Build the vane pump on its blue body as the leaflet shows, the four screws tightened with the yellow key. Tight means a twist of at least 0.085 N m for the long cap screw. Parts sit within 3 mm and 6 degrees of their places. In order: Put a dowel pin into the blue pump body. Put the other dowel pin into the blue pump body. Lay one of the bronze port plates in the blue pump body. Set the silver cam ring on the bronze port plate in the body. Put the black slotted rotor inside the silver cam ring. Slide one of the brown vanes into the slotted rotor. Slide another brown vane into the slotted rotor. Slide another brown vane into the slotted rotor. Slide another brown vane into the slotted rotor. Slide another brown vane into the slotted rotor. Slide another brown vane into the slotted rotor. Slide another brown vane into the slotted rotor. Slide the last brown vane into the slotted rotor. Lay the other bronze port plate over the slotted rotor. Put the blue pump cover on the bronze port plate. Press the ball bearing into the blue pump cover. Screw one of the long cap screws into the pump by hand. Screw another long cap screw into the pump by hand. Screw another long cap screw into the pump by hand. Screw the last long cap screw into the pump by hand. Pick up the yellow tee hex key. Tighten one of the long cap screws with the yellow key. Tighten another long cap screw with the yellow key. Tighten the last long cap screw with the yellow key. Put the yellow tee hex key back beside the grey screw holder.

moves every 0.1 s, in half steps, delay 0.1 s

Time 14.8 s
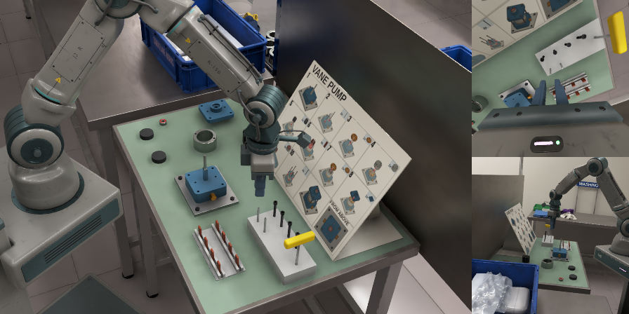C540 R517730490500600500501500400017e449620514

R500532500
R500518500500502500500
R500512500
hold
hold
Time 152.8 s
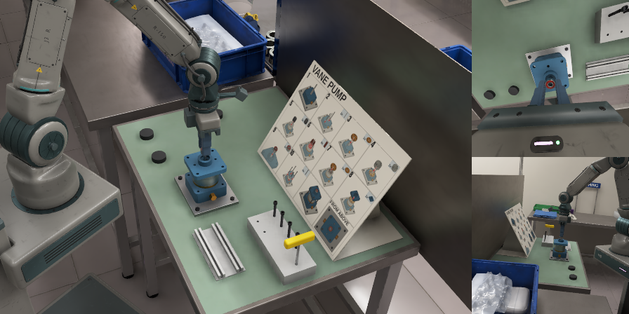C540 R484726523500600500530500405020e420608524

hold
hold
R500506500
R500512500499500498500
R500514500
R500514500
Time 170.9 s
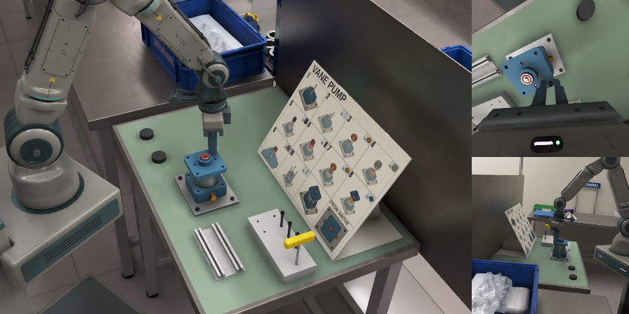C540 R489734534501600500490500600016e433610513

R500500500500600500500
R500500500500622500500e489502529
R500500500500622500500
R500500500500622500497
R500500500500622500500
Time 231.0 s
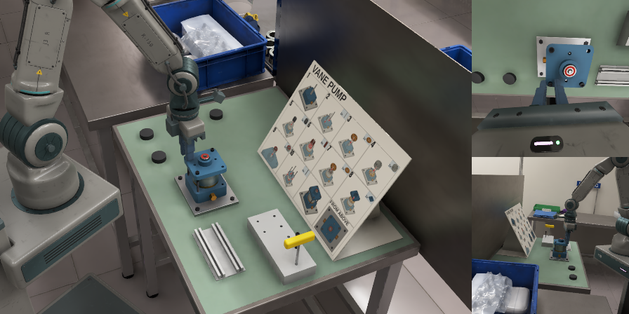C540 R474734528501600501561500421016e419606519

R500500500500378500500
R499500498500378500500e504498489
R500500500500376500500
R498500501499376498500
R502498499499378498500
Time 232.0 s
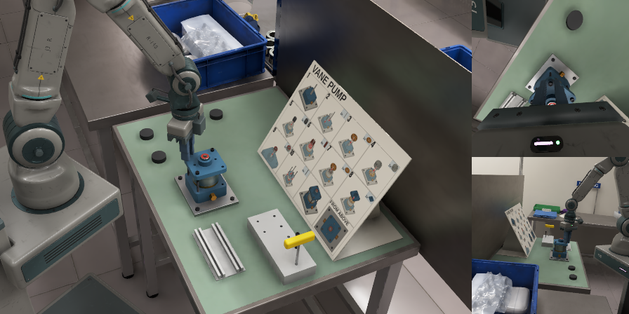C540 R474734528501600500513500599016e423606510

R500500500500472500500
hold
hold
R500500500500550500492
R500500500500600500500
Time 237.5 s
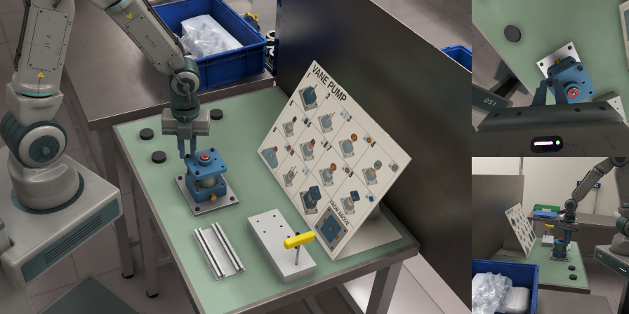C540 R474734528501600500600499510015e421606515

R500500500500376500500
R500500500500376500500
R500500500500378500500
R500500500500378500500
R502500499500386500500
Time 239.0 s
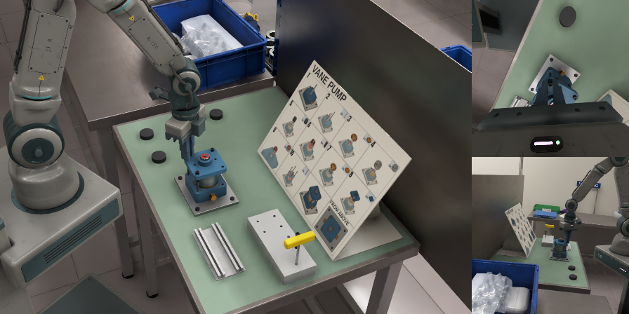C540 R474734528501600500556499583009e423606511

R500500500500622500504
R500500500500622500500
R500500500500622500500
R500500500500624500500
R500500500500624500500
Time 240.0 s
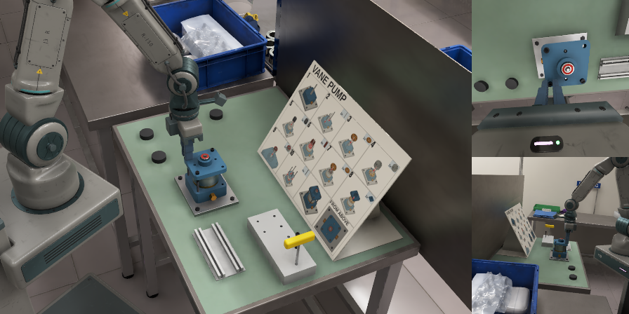C540 R473735528501600500519500402009e418607523

R502500499501622502500
R502500499500622500500
R502500499500622500500
R502500499500624500500
R500500500500624500500e485514546
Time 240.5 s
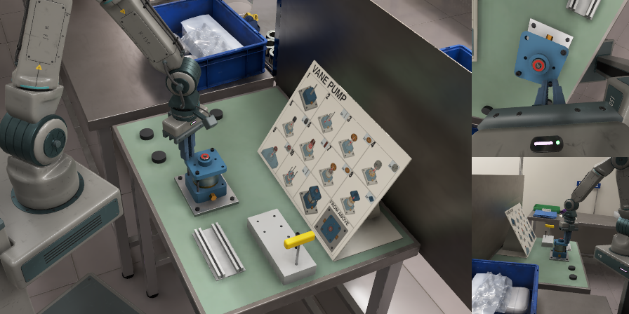C540 R473735528500600500427501432009e417608529

R500500500500622500500
R500500500500622500500
R500500500500622500500
R500500500500622500500
R500500500500622500500e484536568
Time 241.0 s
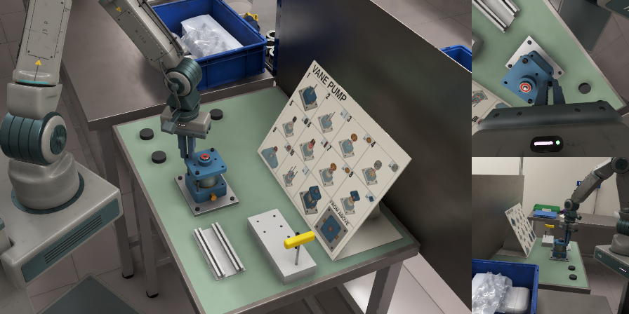C540 R474735528501600501412501547009e413614545

R500500500500614500500
R500500500500572500500
R500500500500526500500
hold
hold
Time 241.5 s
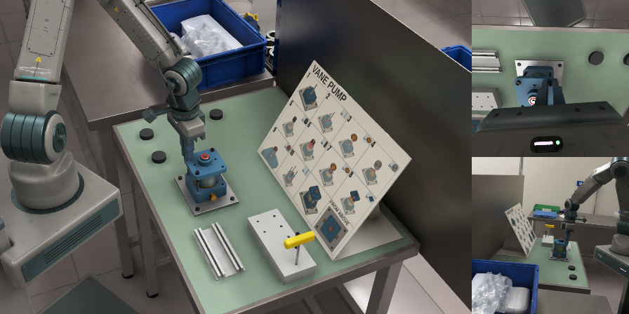C540 R474735527501600500449500586009e411620554

R499500498498450501510
R499500498498400501507
R500500500500380500500
R500500500500378500500
R500500500500378500500
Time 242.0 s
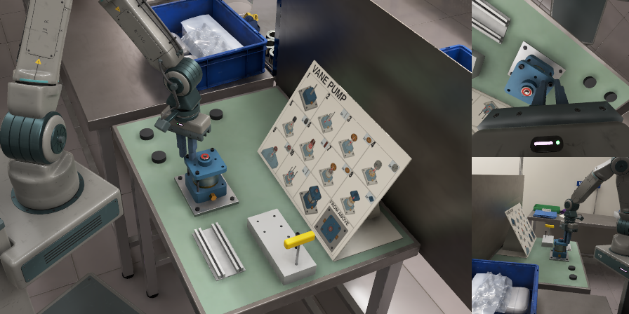C540 R473735527501600500403501523016e413613542

R500498500500378500500
R500498500500378500500
R500500500500378500500
R500500500500378500500
R499500498499378498500
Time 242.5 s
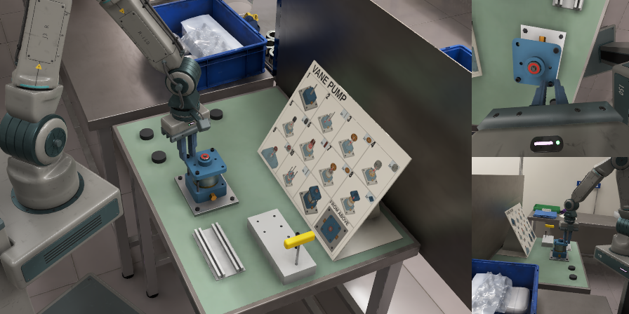C540 R474735528501600500437501423016e417608529

R499500498500378500500
R500500500500378500500
R503500501500378500500
R500500500500378500500
R499500498500378500500
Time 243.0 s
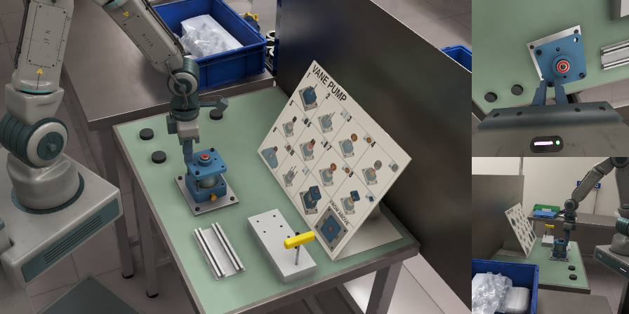C540 R474735528501600500542500409016e420607520

R500500500499378498500
R500500500499378498500
R498500501500376500500
R500500500500376500500e503500488
R500500500500378500500
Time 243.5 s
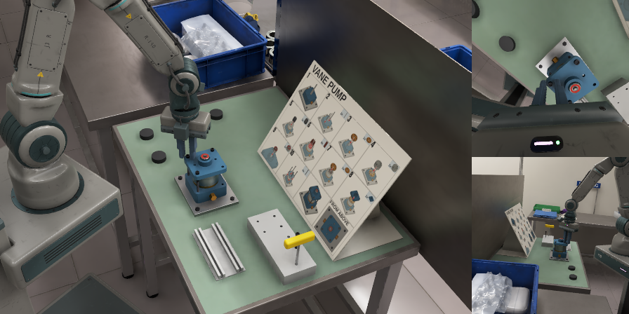C540 R474735527501600501600499499016e421606515

R500500500499378498500
R501498497499378498500
R500500500500378500500
R500500500498378501500
R500500500500378500500
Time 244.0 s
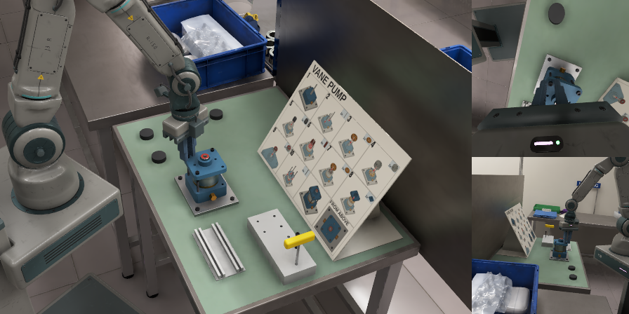C540 R474735528501600500545500589016e423606511

R500500500500386500500
R500500500500426500500
hold
hold
hold
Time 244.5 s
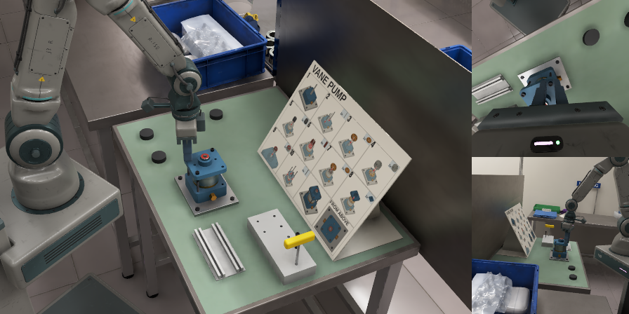C540 R474735528501600500491500600016e423606509

R500500500500550500492
R500500500500600500500
R499500498500622500500
R499500498500622500497
R499500498500622500500
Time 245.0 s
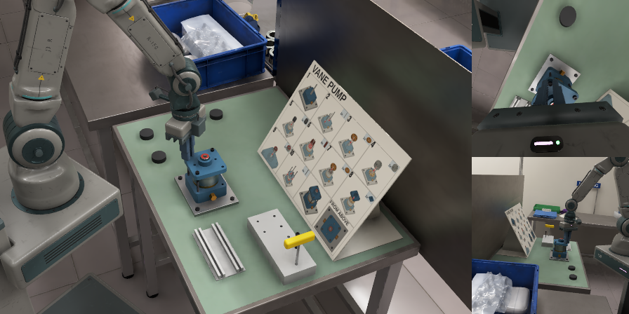C540 R474735528501600500565499576009e422606512

R500500500500622500500
R500500500500624500500e493500525
R500500500500624500500
R500500500500622500500
R500500500500622500500
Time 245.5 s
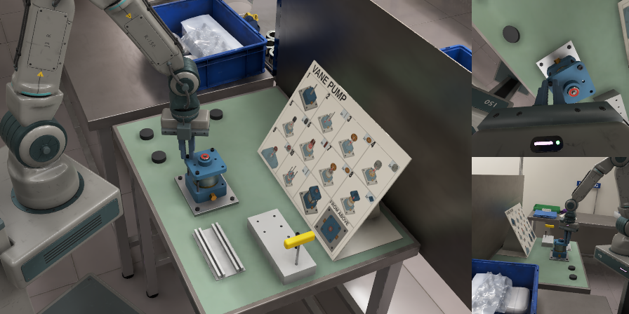C540 R474735528501600500597499474009e421606517

R500500500500622500500
R500500500500622500500
R500500500502622499500
R502500499502624499500
R502500499501624502500
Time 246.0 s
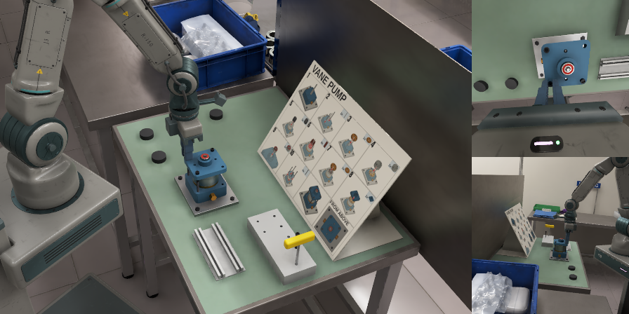C540 R473735528501600500530500405009e419606521

R502500499501622502500e491508534
R502500499500622500500
R502500499500622500500
R502500499500622500500
R502500499500622500500
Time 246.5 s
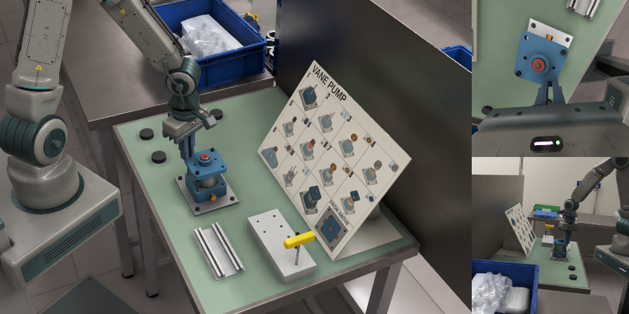C540 R473735528500600501427501432009e417608529

R501500497500622500500e485518550
R501500497500622500500
R501500497500624500500
R499500498500624500500
R499500498498622501500
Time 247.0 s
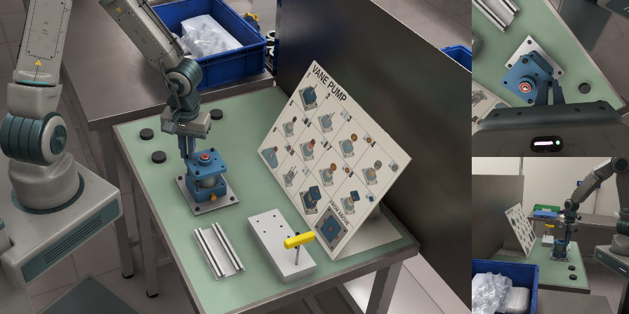C540 R474735528501600501407500537009e413613542

R499500498498614501500
R500500500500572500500
R500500500500528500500
hold
hold
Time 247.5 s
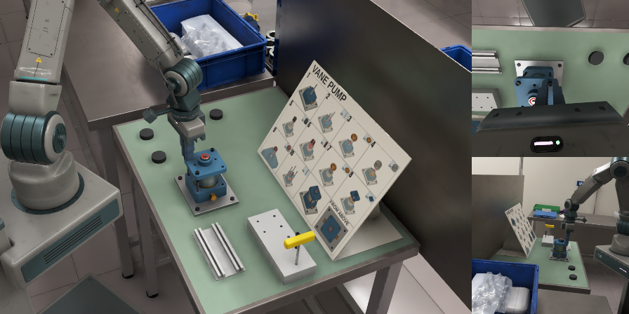C540 R474735527501600500449500586009e411620553

R500500500500498500507
hold
hold
hold
R499496498
R499474498
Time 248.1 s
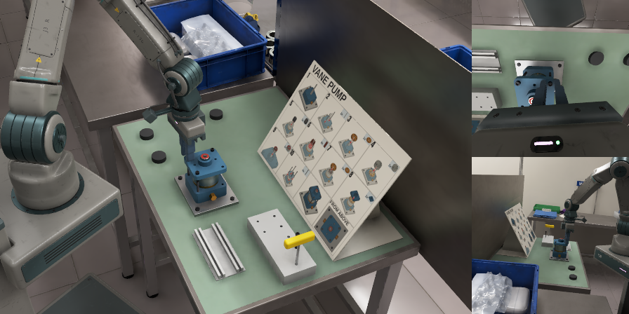C540 R474735527501600500449500586016e411619553

R502450499
R507426495500496500500
R517416484500486500506
R543440459500460500500
R570472436498432501500
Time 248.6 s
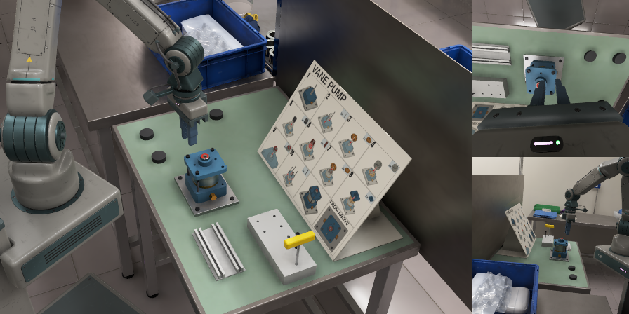C540 R476719525501600500442500581022e404615548

R586492423498418501500
R586498423500416500500
R584498423500416500500e591510458
R584500423500416500500e589518463
R584500423499414498500e584520458
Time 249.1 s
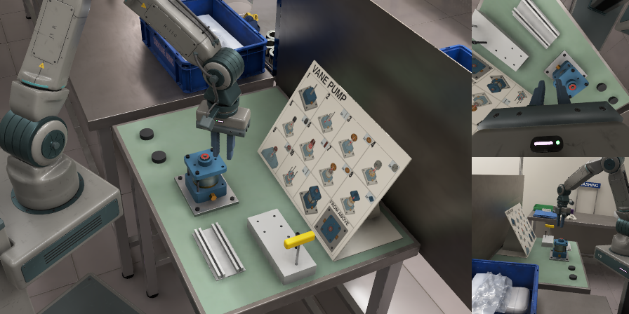C540 R500717504500600500401500513022e430614532

R583500422501414497500e582524453
R585502421502416499500e580530449
R585508421500416500500
R582516424499416498500
R579526426499414498500
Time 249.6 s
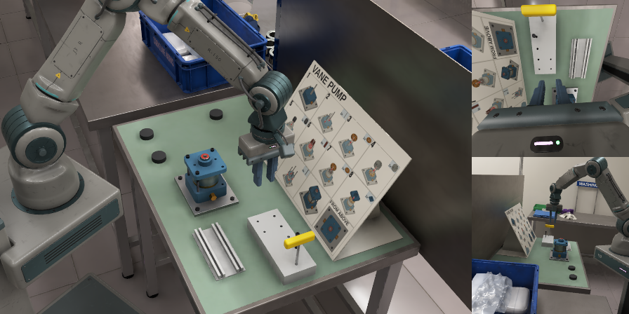C540 R523719483500600500420500440022e451623519

R575544432499416498500
R566560440500418500500
R545566458502430499500
R524564476501444497500
R509548491499462498500
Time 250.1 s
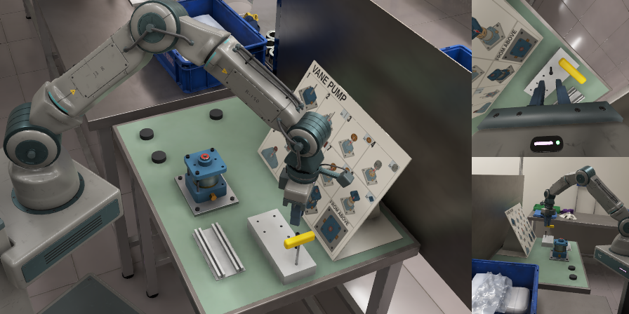C540 R537732470499600501471500404022e465634506

R504532498499478498500
R502520499
R500512500500496500500
hold
R500502500
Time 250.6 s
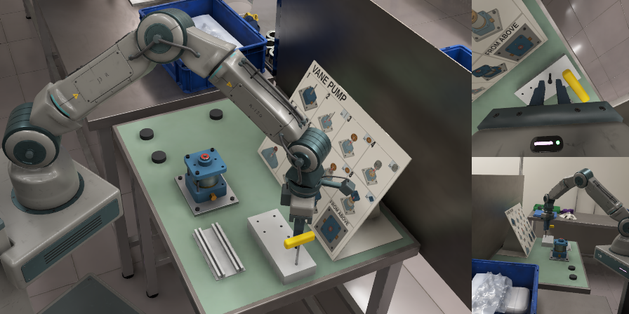C540 R538739469500600500486500401022e469637503

hold
hold
R499512503499502498500
R497522503
R497518503
hold
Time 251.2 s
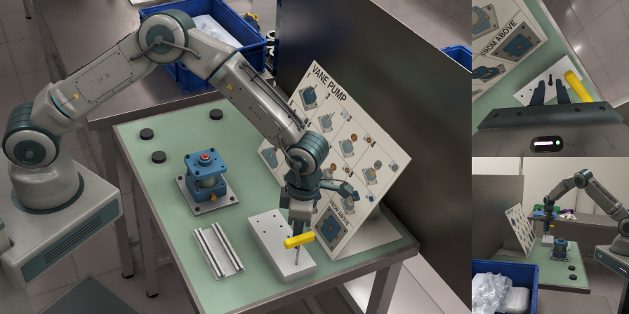C540 R538742470501600500485500401022e469638504

R499500498
hold
R500500500500500500478
hold
hold
hold
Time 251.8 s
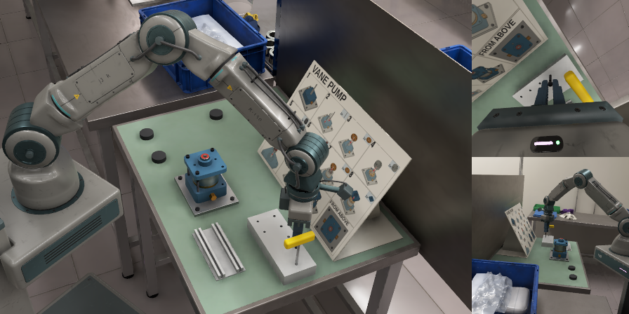C540 R538742470501600500485500401009e469638504

R500496500
R500476500
R500450500500496500500
R500424500500472500500
R498410501498442501500
R494406507500414500500
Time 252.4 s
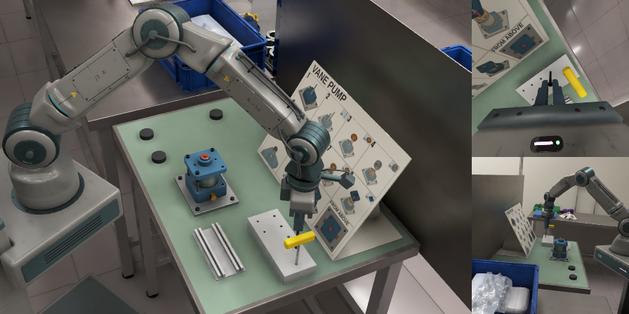C540 R538730470501600500499500400009e464632502

R486410517500398500500e456454489
R469426533501392502500
R455444552501390502500
R445466564500390500500
R441482570500390500500
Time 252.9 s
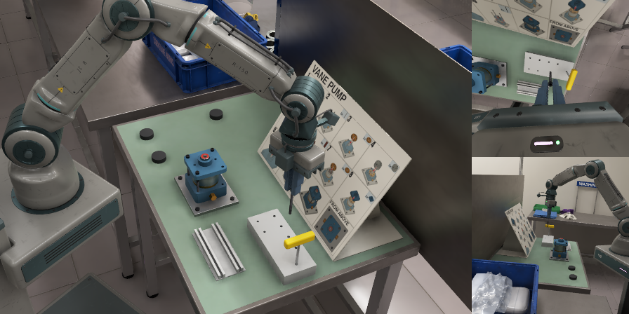C540 R532712477500600500574500432009e453621501

R440494572500390500500
R440498572501390502500
R439500571501390502500
R438500573501390502500
R438500573502390499500
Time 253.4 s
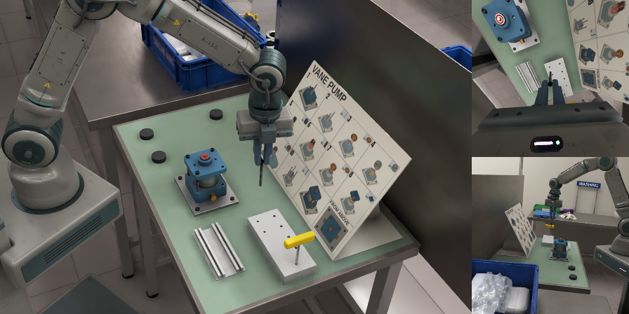C540 R514709497500600500593500536009e434610501

R439500571502392499500
R444500566501398502500
R449502562501406502500
R460504548501426502500
R469506533500448500500
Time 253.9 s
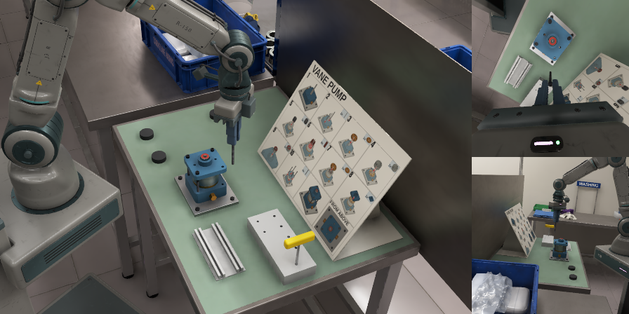C540 R501710514500600500534500594009e426606502

R481510521502470499500
R489510516502484499500
R494508507
R499508503500498500500
hold
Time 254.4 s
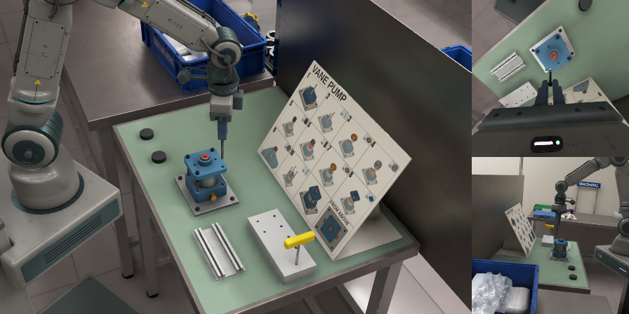C540 R495712519500600500506500600009e423605502

hold
hold
R500516500
R499532498
R499532498497500499500
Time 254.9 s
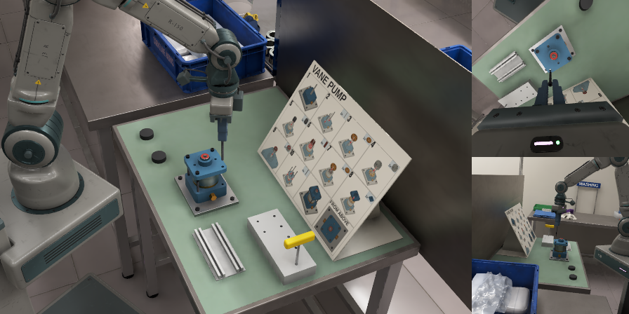C540 R495714519500600500506500600009e425606503

R500522500
R500510500
hold
hold
hold
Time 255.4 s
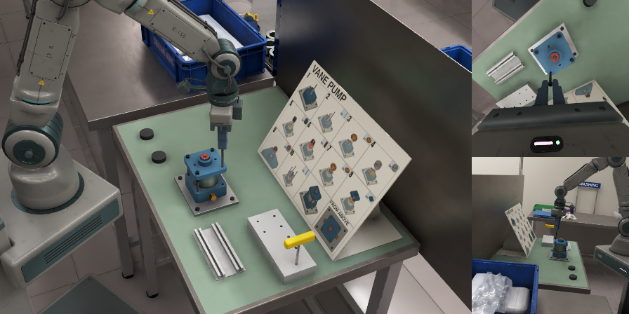C540 R496719519501600499506501600009e427607503

R500520500
R500542500
R500556500
R500554500
R500542500
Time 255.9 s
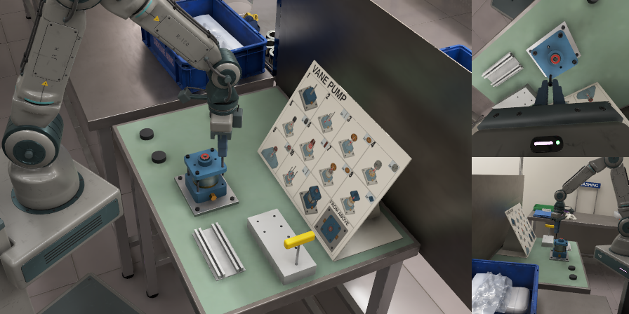C540 R496726519501600499506501600009e431608504

R500528500
R498518501
R498514501
R500510500
hold
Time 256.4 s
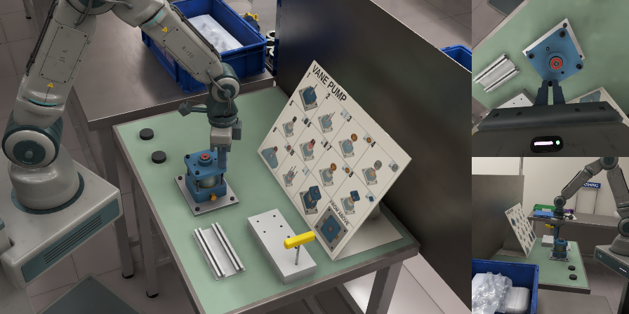C540 R495734519501600499506501600009e437611504

R502500499
hold
R502500499500508500500
R502500499500550500500
R502500499500594500500
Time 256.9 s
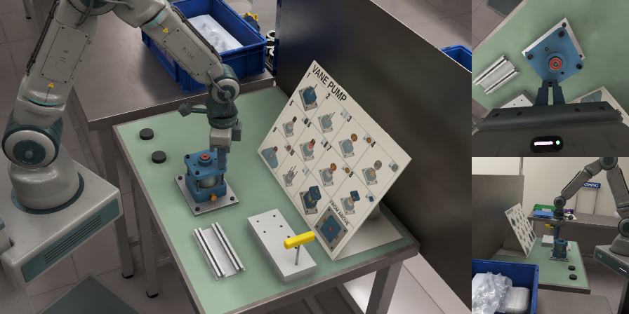C540 R495734519501600499520501598008e437611505

R502500499500618500500
R502500499499624498500
R502500499499624498500e493500534
R502500499499624498500
R502500499499622498500
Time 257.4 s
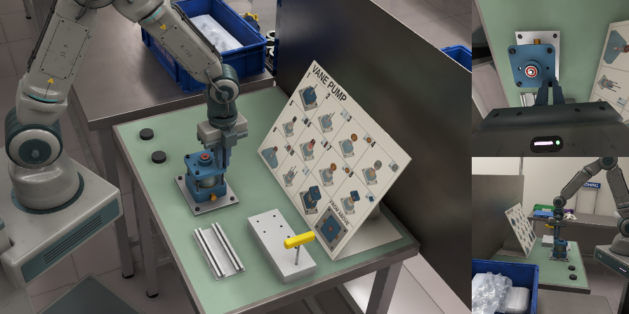C540 R495734519500600500593500537008e436611511

R501500497499622498500
R501500497500622500500
R499500498500624500500
R499500498499624498500
R499500498499622498500e494506540
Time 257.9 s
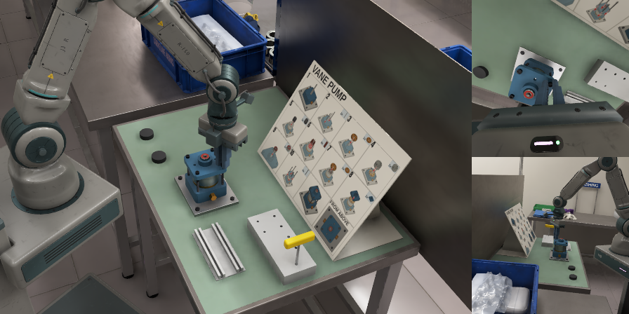C540 R495734519501600500574499432008e434612518

R499500498500622500500
R500500500500622500500
R500500500500622500500
R500500500500622500500
R500500500500622500500
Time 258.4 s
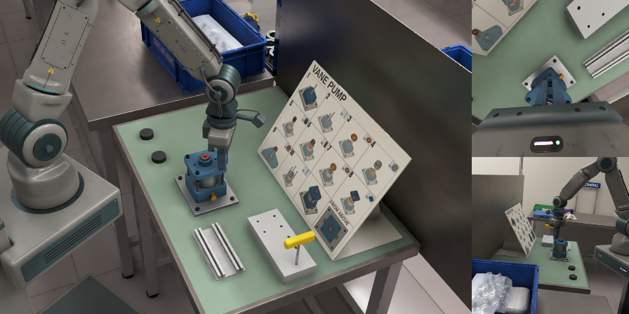C540 R495734519501600499471500404008e433614528

R500500500500622500500e492518547
R500498500500622500500
R500498500499622498500
R500498500499622498500
R501498502499622498500e494530555
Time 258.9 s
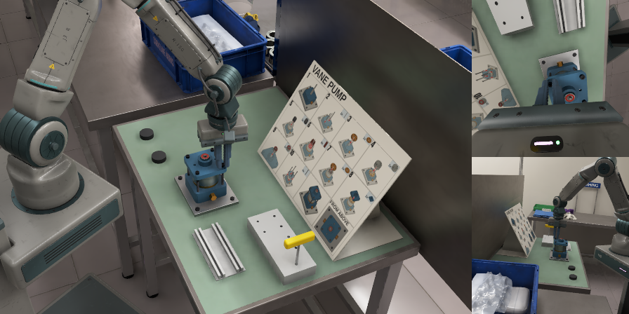C540 R495734519500600499400500495008e431620543

R501498502502622499500
R503498501501622497500
R503498501499622498500
R503498501500614500500e497542554
R503498501500574500500
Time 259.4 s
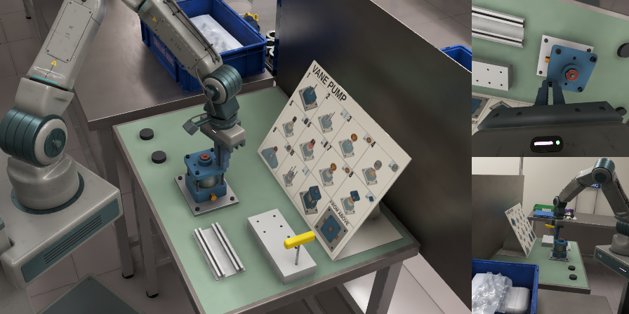C540 R495734519500600499450501587008e430630557

R503498501499528498500
hold
hold
R500500500500500500500
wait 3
R500500500500500500500
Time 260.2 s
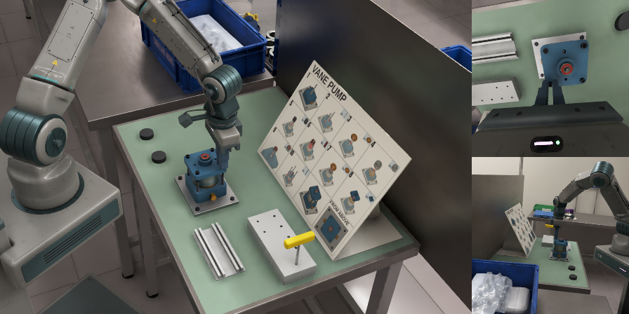C540 R495734519500600499462501593008e430631559

hold
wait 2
R501500502500448500510
R503498501500398500507
R502498499502378499500
R500498500500378500500
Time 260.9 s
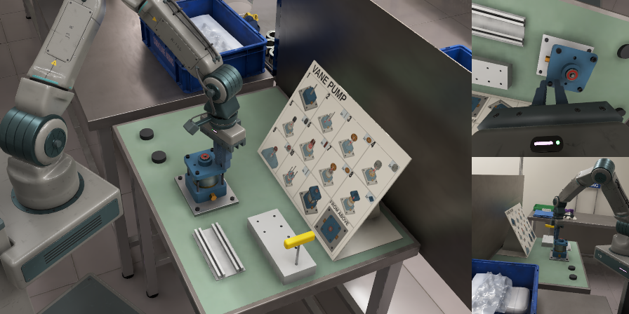C540 R495734519501600499418501557015e430625551

R500500500500376500500
R500500500500376500500
R499500498500378500500e505476452
R500498500500378500500
R501498502500378500500
